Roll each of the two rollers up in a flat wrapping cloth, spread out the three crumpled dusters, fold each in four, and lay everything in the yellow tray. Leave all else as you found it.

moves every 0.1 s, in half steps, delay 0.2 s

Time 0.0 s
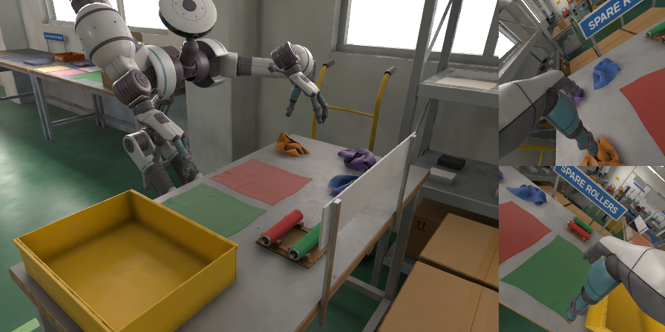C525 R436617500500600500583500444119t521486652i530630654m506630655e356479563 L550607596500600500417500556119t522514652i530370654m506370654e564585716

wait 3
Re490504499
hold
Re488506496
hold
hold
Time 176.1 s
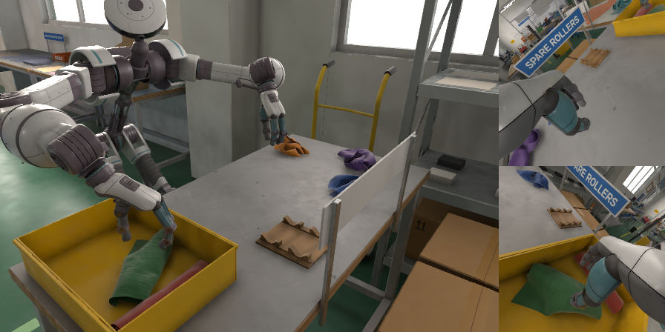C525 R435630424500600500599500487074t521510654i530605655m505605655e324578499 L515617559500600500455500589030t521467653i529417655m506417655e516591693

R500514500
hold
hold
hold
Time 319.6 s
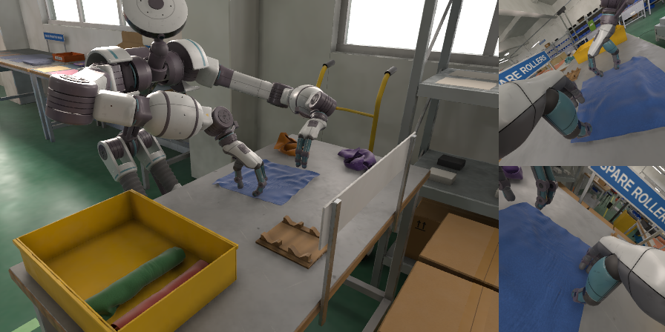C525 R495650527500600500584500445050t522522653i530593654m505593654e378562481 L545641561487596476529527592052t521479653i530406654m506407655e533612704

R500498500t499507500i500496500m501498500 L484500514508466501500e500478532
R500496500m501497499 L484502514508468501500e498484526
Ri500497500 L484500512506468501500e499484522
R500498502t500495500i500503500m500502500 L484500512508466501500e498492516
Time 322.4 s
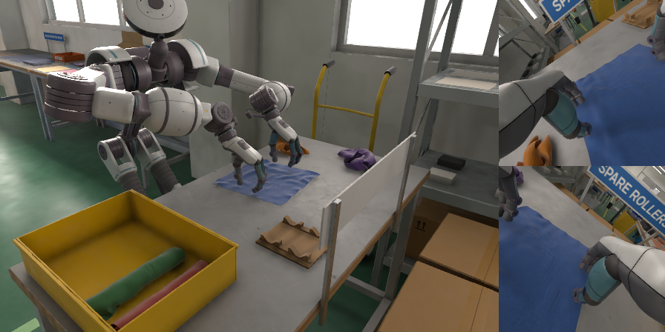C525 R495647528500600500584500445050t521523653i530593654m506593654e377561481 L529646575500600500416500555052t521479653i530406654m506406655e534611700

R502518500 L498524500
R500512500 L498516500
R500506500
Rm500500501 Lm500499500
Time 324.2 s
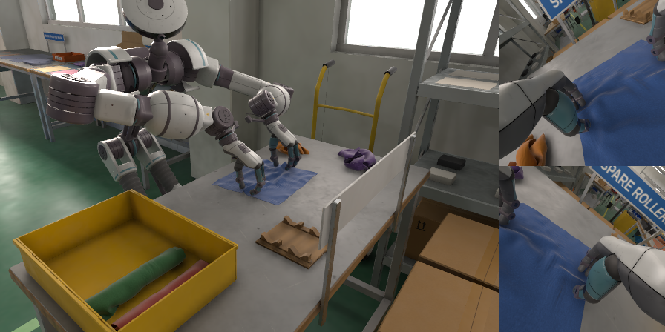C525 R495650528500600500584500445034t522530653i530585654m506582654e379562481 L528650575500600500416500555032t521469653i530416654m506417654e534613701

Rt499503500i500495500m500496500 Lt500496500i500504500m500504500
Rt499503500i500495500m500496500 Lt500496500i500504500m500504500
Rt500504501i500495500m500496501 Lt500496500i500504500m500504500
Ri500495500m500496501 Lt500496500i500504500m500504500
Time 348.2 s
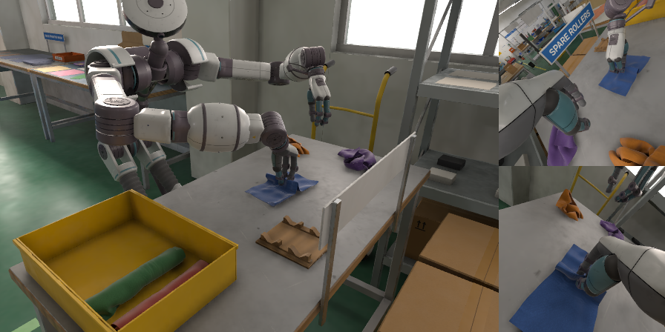C525 R525646535500600500562500579000t521547652i529567654m505564654e403579489 L561609593500600500471500596031t521468654i530417654m506417655e533590724

R500488500
R500488500
hold
hold
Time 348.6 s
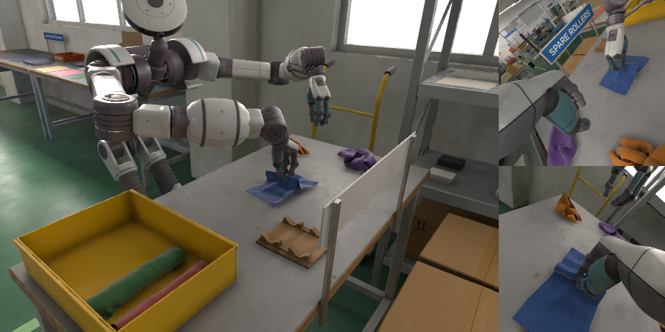C525 R525642535500600500562500579000t521547652i529567654m505564654e403576489 L561610593500600500471500596031t521468654i530417654m506417655e533589724

hold
hold
hold
R500490500
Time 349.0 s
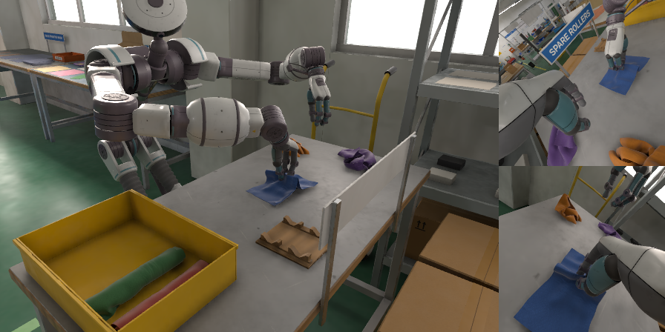C525 R525642535500600500562500579000t521547652i529567654m505564654e403576489 L561609593500600500471500596031t521468654i530417654m506417655e533589724

R500478500
R498464500500502500500
R498456500500504500500e496472497
R498446500500504500500e494466497
R496442499500504500500e492468497
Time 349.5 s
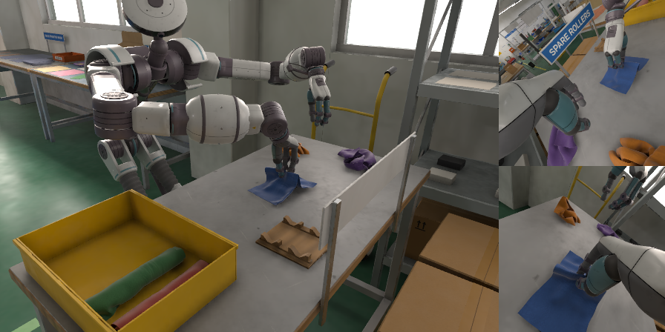C525 R525638535500600500562500578000t521547652i529567654m505564654e402574488 L561610593500600500471500596031t521468654i530417654m506417655e533589724

R492444499500506500500e490468497
R490444497500508500500
R488444496500512500500
R487446494500514500500
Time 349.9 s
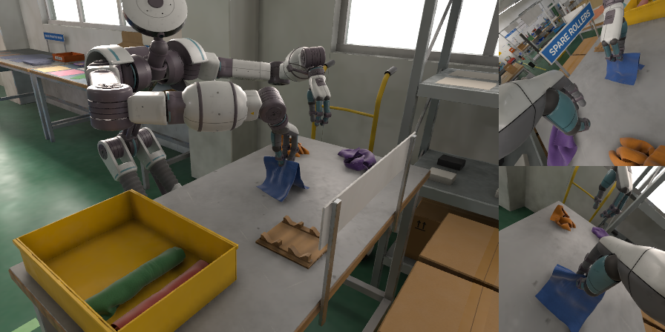C525 R524627535500600500565500576000t521547652i529567654m505564654e400568487 L561610593500600500471500596031t521468654i530417654m506417655e533589724

R487450492500512500500
R489458494502510500500e480474495
R492472497502508500500e486476500 Le502496498
R494482497500506502500e488486498
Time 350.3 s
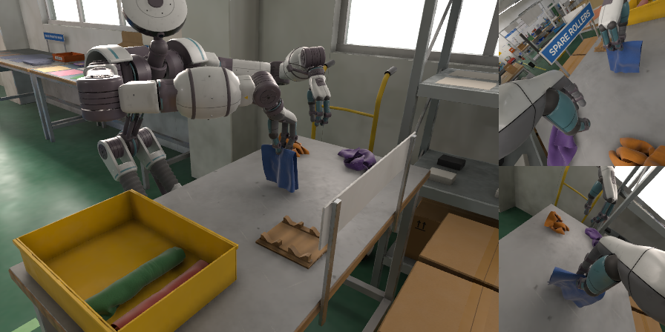C525 R522615534500600499571500570000t521547652i529567654m505564654e396562486 L561610593500600500471500596031t521468654i530417654m506417655e533589724

R498484498e494486499
Re498500500 Le500512498
R500502500500500500500
hold
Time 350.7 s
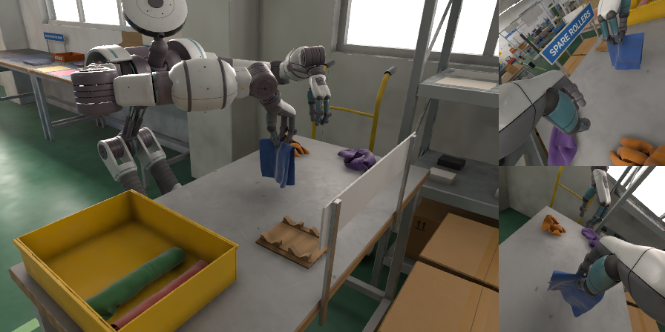C525 R520611533500600500574500567000t521547652i529567654m505564654e394558486 L561609593500600500471500596031t521468654i530417654m506417655e533589724

hold
R500500500
hold
hold
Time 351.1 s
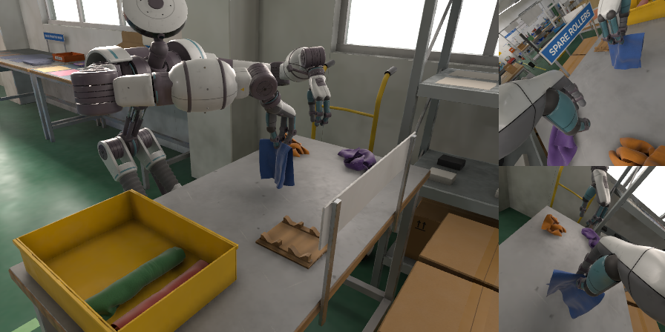C525 R520611533500600500574500567000t521547652i529567654m505564654e394558486 L561610593500600500471500596031t521468654i530417654m506417655e533590724

hold
hold
hold
hold
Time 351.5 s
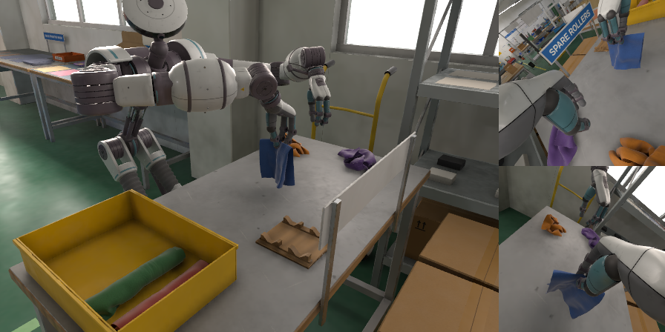C525 R520611533500600500574500567000t521547652i529567654m505564654e394558486 L561610593500600500471500596031t521468654i530417654m506417655e533590724

hold
hold
hold
hold
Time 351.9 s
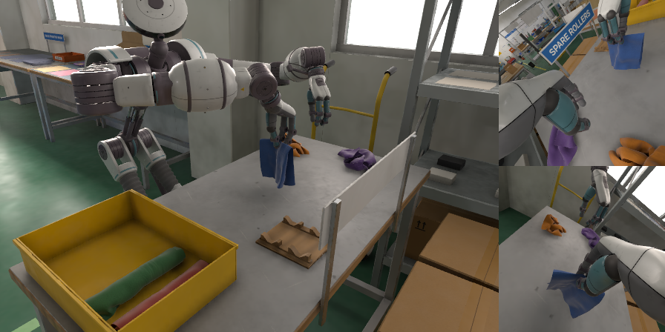C525 R520611533500600500574500567000t521547652i529567654m505564654e394558486 L561610593500600500471500596031t521468654i530417654m506417655e533590724

hold
hold
hold
hold
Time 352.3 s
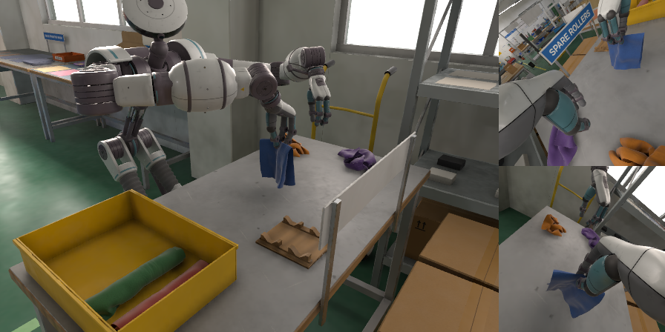C525 R520611533500600500574500567000t521547652i529567654m505564654e394558486 L561610593500600500471500596031t521468654i530417654m506417655e533590724

hold
hold
hold
hold
hold
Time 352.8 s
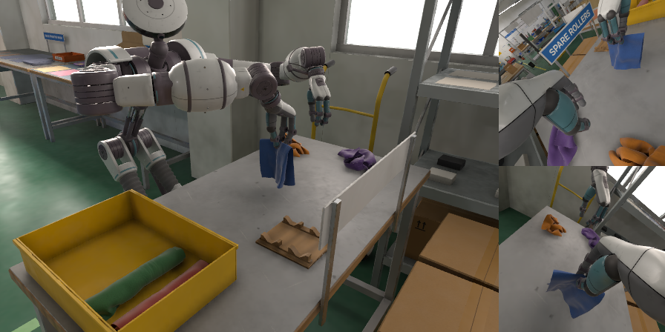C525 R520611533500600500574500567000t521547652i529567654m505564654e394558486 L561610593500600500471500596031t521468654i530417654m506417655e533590724

R493486495500504500500
R483472490500508500500
R474454482500512500500
R467446479500514500500e460466495
R461438472500518500500e447462493 Le500490500
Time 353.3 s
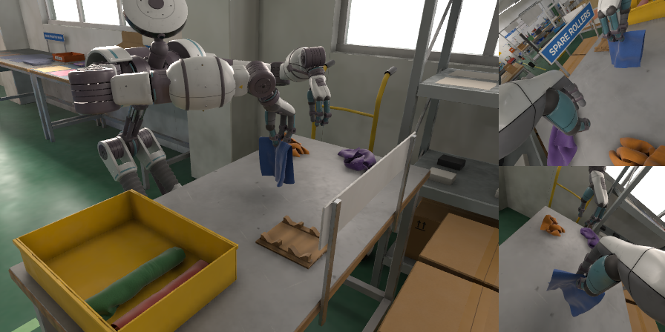C525 R519609532500600500576500565000t521547652i529567654m505564654e392557485 L561610593500600500471500596031t521468654i530417654m506417655e533590724

R454440469500520500500e441468492
R447448460500520500500e432472493
R442462454500520500500
R438476449500522502500
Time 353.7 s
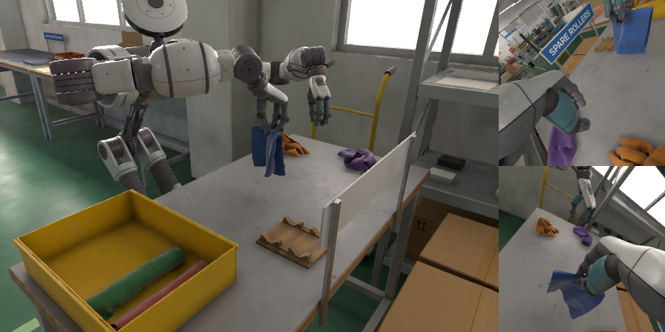C525 R512598527500600500583500556000t521547652i529567654m505564654e381550484 L561610593500600500471500596031t521468654i530417654m506417655e533588724

R436478449500522500500
R435486447500520500500e422498495
R433488446500520500500e421494499
R435486447500520500500
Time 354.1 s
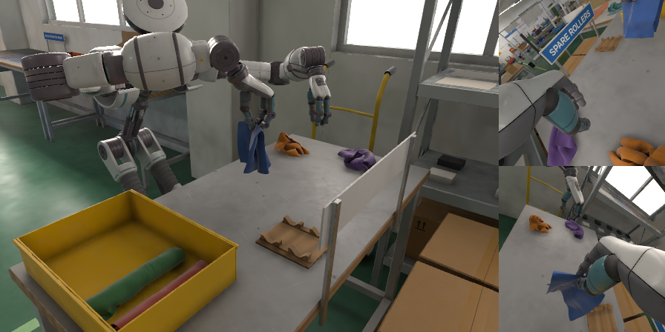C525 R499590516500600500591500541000t521547652i529567654m505564654e365548482 L561609593500600500471500596031t521468654i530417654m506417655e533589724

R435492447500522502500
R437486447500522502500
R435488447500520502500e430506507
R435488447500520500500e428502510
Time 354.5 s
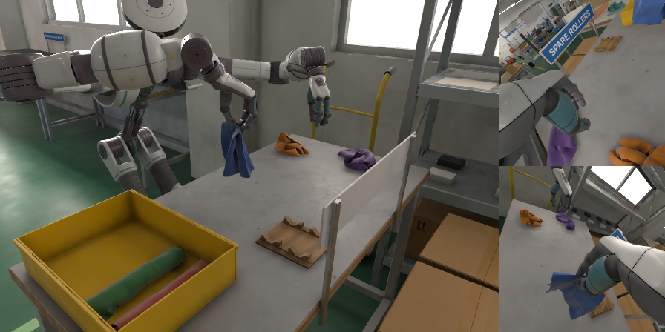C525 R485587504500600500596500527000t521547652i529567654m505564654e349549481 L561610593500600500471500596031t521468654i530417654m506417655e533589724

R435488447500520500500
R435488447500520502500
R435488447500522502500
R435488445500522500500
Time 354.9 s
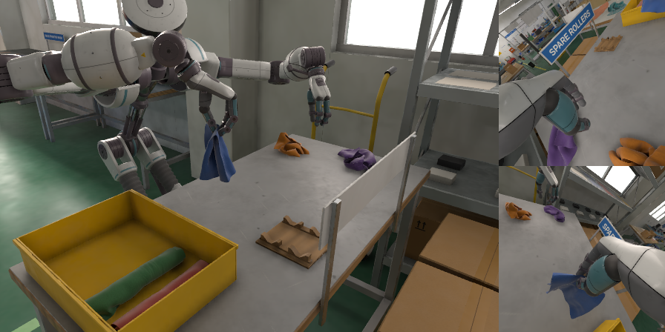C525 R471585493500600500599500513000t521547652i529567654m505564654e334550483 L561610593500600500471500596031t521468654i530417654m506417655e533589724

R435490447500520500500
R435492447500518502500t504526490e443512516
R433496446500518502500e445508519
R435498447500520502500
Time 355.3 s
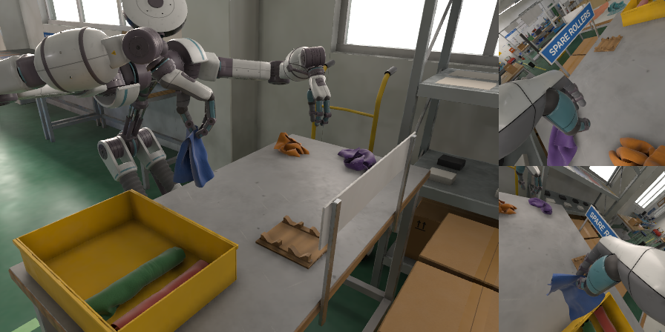C525 R458582481500600500600500497000t521547652i529567654m505564654e321554485 L561610593500600500471500596031t521468654i530417654m506417655e533589724

R434500449498520500500m501490495
R432502448498518500500
R432502448500518502500
R433502446500518502500
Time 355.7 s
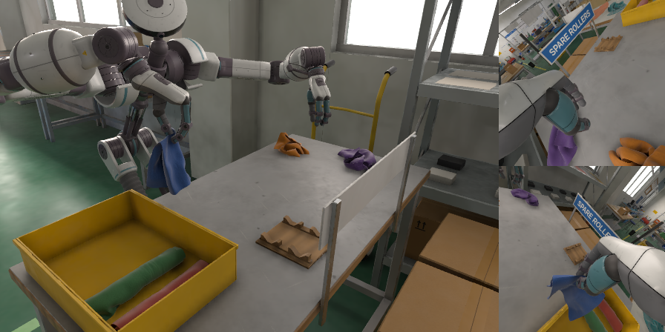C525 R446582471500600500599500485000t521548652i529567654m505564654e310557489 L561610593500600500471500596031t521468654i530417654m506417655e533589724

R435502447500518500500
R435502447500518500500
R433500446500518502500
R432500448500518502500
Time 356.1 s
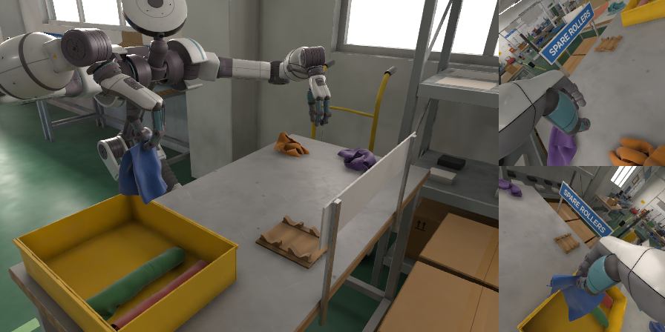C525 R430582458500600500596500471000t521548652i529567654m505564654e300562493 L561610593500600500471500596031t521468654i530417654m506417655e533589724

R434502449500518500500
R433502446498518500500
R432500448498518502500
R432502448500518502500
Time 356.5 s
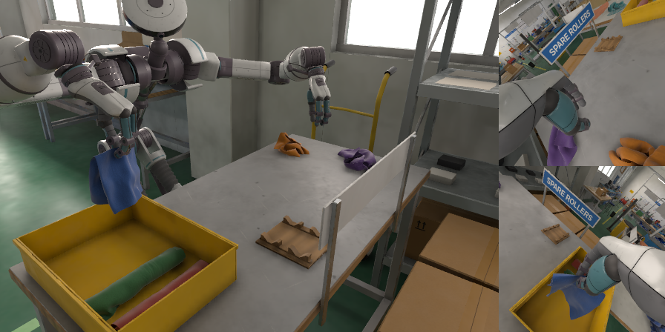C525 R418582449500600501592500460000t521548652i529567654m505564654e293566497 L561610593500600500471500596031t521468654i530417654m506417655e533589724

R434506449500518500500
R436518451500516500500
R438530455498514502500
R443546462498512502500e473524521 Le500500498
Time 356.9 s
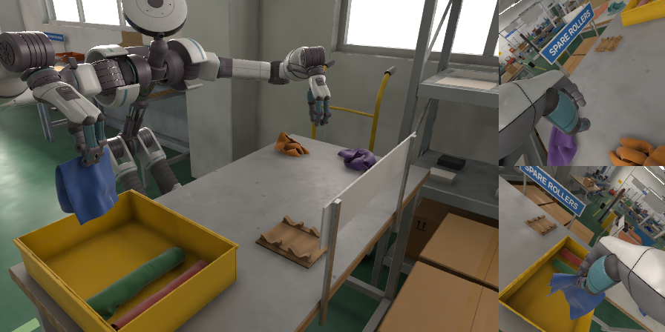C525 R403583436500600500585500447000t521548652i529567654m505564654e287569501 L561610593500600500471500596031t521468654i530417654m506417655e533589724

R449558471500510500500
R458572484500508500500
R464578497
R475570507
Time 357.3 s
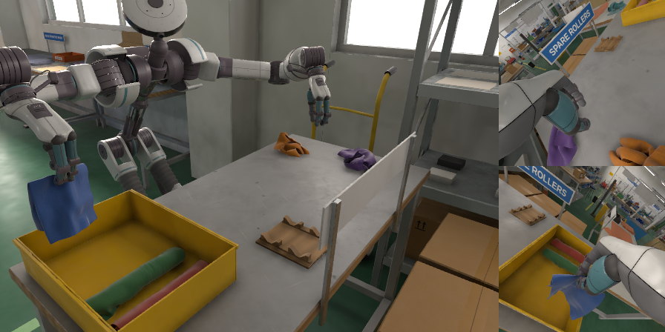C525 R391592427500600500580500440000t521548652i529567654m505564654e282573505 L561610593500600500471500596031t521468654i530417654m506417655e533589724

R481558509 L500500500
R488542511
R493530507e490512511
R497516504e495510505
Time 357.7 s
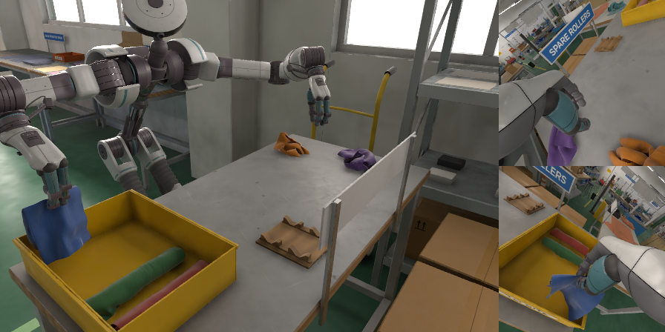C525 R385606428500600500579500438000t521548652i529567654m505564654e275576510 L561609593500600500471500596031t521468654i530417654m506417655e533589724

hold
hold
hold
hold
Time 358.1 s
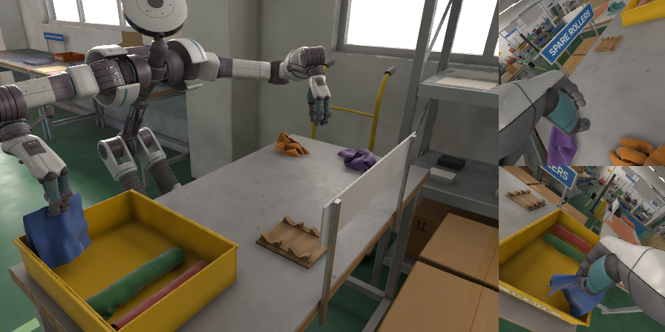C525 R384610428500600500579500438000t521548652i529567654m505564654e274578512 L561609593500600500471500596031t521468654i530417654m506417655e533589724

hold
hold
hold
hold
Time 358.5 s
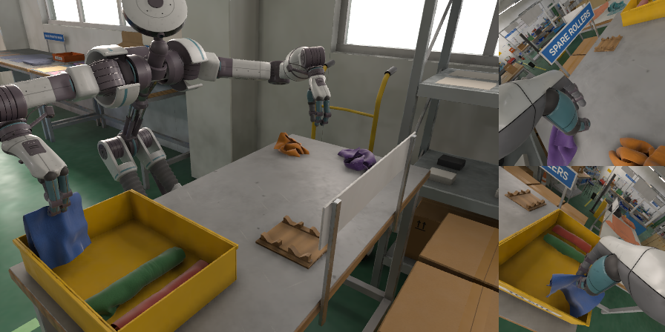C525 R384610429500600500579500438000t521548652i529567654m505564654e274578512 L561610593500600500471500596031t521468654i530417654m506417655e533589724

hold
hold
R500508498
R503518496
R509530493
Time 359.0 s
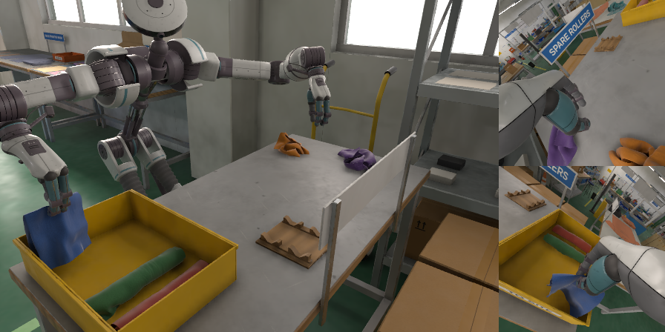C525 R384610429500600500579500438000t521548652i529567654m505564654e274578512 L561610593500600500471500596031t521468654i530417654m506417655e533589724

R514534490498500498500
R520538485497500495500
R523536479497502495500
R525536477497502495500
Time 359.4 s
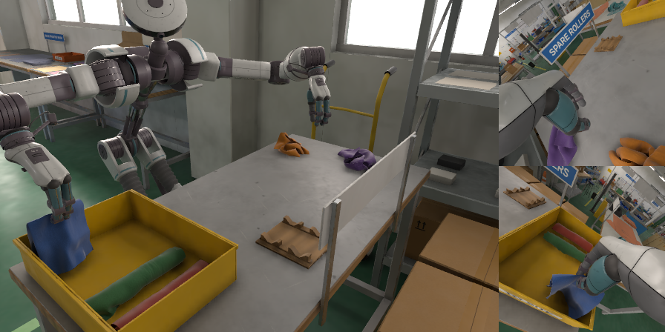C525 R386616427500600500579500438000t521548652i529567654m505564654e275578511 L561610593500600500471500596031t521468654i530417654m506417655e533589724

R525536477497500495500
R527536479495500495500
R527536479
R525536479497500495500
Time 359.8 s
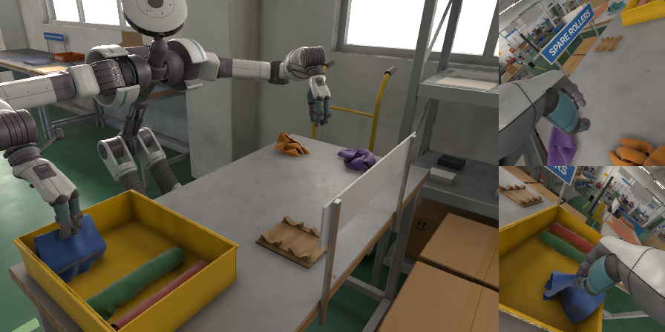C525 R391623423503600498578496438000t521548652i529567654m505564654e277576508 L561610593500600500471500596031t521468654i530417654m506417655e533589724

R525534477497500495500
R525536477495500495500
R527534478
R527536479497500495500
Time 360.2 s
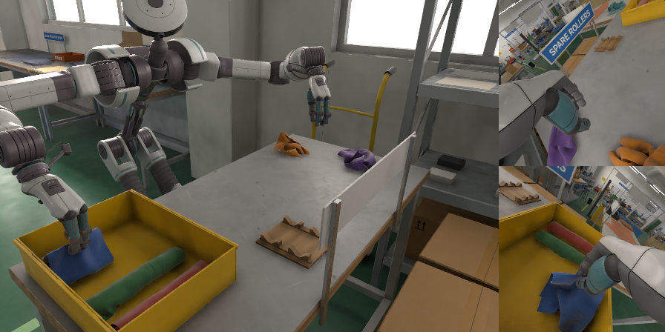C525 R397631418506600495578492438000t521548652i529567654m505564654e281575505 L561610593500600500471500596031t521468654i530417654m506417655e533589724

R527534478497500495500
R525534477496500497500
R527532478496500497500
R525528479
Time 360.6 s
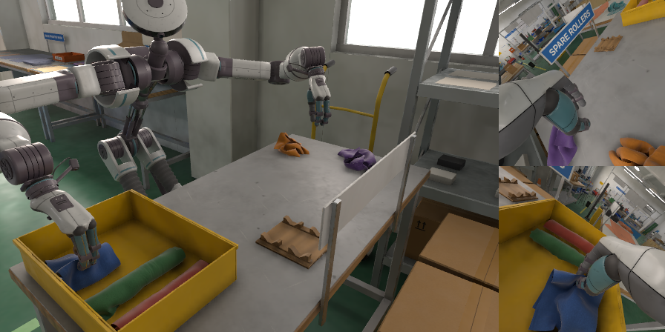C525 R403638414509599493578489439000t521548652i529567654m505564654e286573501 L561610593500600500471500596031t521468654i530417654m506417655e533589724

R521524481498500498500
R516516486
R511512491
hold
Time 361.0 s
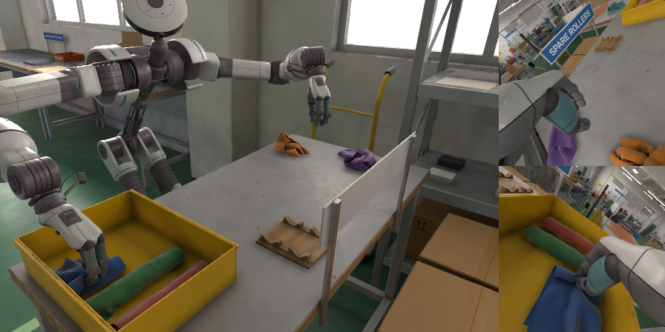C525 R408644409510599492578487439000t521548652i529567654m505564654e292572497 L561610593500600500471500596031t521468654i530417654m506417655e533589724

hold
Ri500483493
hold
hold
